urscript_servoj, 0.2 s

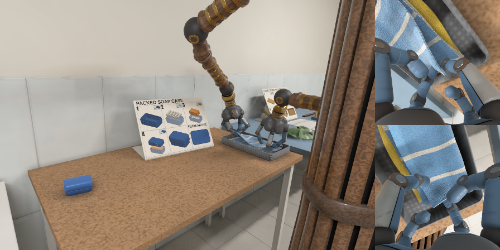R joints -17 5 -33 88 -13 -78 162, 514 130 876, 35 2 -93, -31 -94 -14, 42, tips 0 -36 181, 34 0 132, 0 26 179, -34 0 132. L joints 52 68 -127 78 89 -38 -17, 647 287 878, 7 -30 -95, -71 66 -26, 2, tips 0 10 178, 34 0 132, -1 -12 179, -34 0 132. Torso joints 630. Base. Camera -696 476 1292, 96 8 -27, 9 -99 4
servoj([-0.3026, 0.0918, -0.5790, 1.5379, -0.2191, -1.3643, 2.8205]) # right
rq_move(200) # right
set_thumb([0.000, -0.036, 0.181]) # right
set_index([0.034, 0.000, 0.132]) # right
set_middle([0.000, 0.026, 0.179]) # right
set_ring([-0.034, 0.000, 0.132]) # right
servoj([0.9050, 1.1875, -2.2123, 1.3537, 1.5546, -0.6716, -0.3009]) # left
rq_move(253) # left
set_thumb([0.000, 0.010, 0.178]) # left
set_index([0.034, 0.000, 0.132]) # left
set_middle([-0.001, -0.012, 0.179]) # left
set_ring([-0.034, 0.000, 0.132]) # left
set_torso([0.630])
set_base([0.000, 0.000, 0.0000])

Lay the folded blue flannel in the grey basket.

rq_move(195) # right
set_thumb([0.000, -0.033, 0.178]) # right
set_middle([0.000, 0.033, 0.178]) # right
set_ring([-0.035, 0.000, 0.132]) # right
rq_move(255) # left
set_thumb([0.000, 0.008, 0.177]) # left
set_middle([0.000, -0.005, 0.176]) # left
set_base([0.000, 0.000, 0.0004])
